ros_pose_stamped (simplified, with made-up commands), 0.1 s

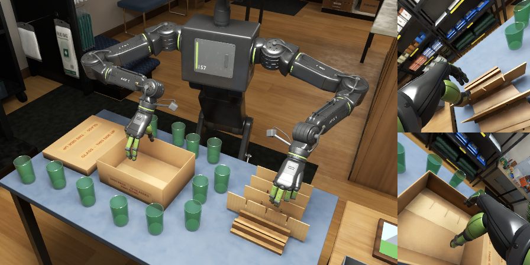R 460 -156 152, -6 -1 -100, 98 -21 -6, 96, tips 15 -11 123, 23 104 124, 6 105 125, -10 40 66, -22 39 59. L 535 355 154, 6 -2 -100, -98 19 -6, 20, tips 15 -29 124, 24 -64 125, 7 -64 125, -10 -40 66, -22 -39 59. Base. Camera 1361 344 981, -77 -24 -60, -33 95 3
right_pose: {position: {x: 0.4604, y: -0.1565, z: 0.1515}, orientation: {x: -0.779, y: -0.626, z: 0.025, w: 0.016}}
right_gripper: {position: 0.0960}
right_thumb: {thumb_x: 0.0150, thumb_y: -0.0112, thumb_z: 0.1233}
right_index: {index_x: 0.0234, index_y: 0.1041, index_z: 0.1245}
right_middle: {middle_x: 0.0060, middle_y: 0.1052, middle_z: 0.1253}
right_ring: {ring_x: -0.0096, ring_y: 0.0404, ring_z: 0.0658}
right_little: {little_x: -0.0216, little_y: 0.0387, little_z: 0.0594}
left_pose: {position: {x: 0.5355, y: 0.3552, z: 0.1535}, orientation: {x: -0.637, y: 0.770, z: -0.025, w: 0.017}}
left_gripper: {position: 0.0197}
left_thumb: {thumb_x: 0.0150, thumb_y: -0.0295, thumb_z: 0.1241}
left_index: {index_x: 0.0241, index_y: -0.0638, index_z: 0.1251}
left_middle: {middle_x: 0.0067, middle_y: -0.0645, middle_z: 0.1253}
left_ring: {ring_x: -0.0100, ring_y: -0.0404, ring_z: 0.0657}
left_little: {little_x: -0.0216, little_y: -0.0389, little_z: 0.0594}
base: {forward: 0.0000, left: 0.0000, turn_left: 0.000}

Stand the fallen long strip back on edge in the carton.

right_pose: {position: {x: 0.4716, y: -0.1518, z: 0.1482}, orientation: {x: -0.774, y: -0.633, z: 0.016, w: 0.005}}
right_gripper: {position: 0.0902}
right_thumb: {thumb_x: 0.0150, thumb_y: -0.0042, thumb_z: 0.1243}
right_index: {index_x: 0.0235, index_y: 0.0987, index_z: 0.1251}
right_middle: {middle_x: 0.0060, middle_y: 0.1006, middle_z: 0.1254}
right_ring: {ring_x: -0.0097, ring_y: 0.0398, ring_z: 0.0652}
right_little: {little_x: -0.0209, little_y: 0.0387, little_z: 0.0596}
left_pose: {position: {x: 0.5355, y: 0.3551, z: 0.1535}, orientation: {x: -0.637, y: 0.770, z: -0.024, w: 0.017}}
left_thumb: {thumb_x: 0.0150, thumb_y: -0.0296, thumb_z: 0.1241}
left_index: {index_x: 0.0241, index_y: -0.0639, index_z: 0.1251}
left_ring: {ring_x: -0.0100, ring_y: -0.0404, ring_z: 0.0658}
left_little: {little_x: -0.0213, little_y: -0.0389, little_z: 0.0594}
base: {forward: 0.0000, left: 0.0001, turn_left: 0.000}
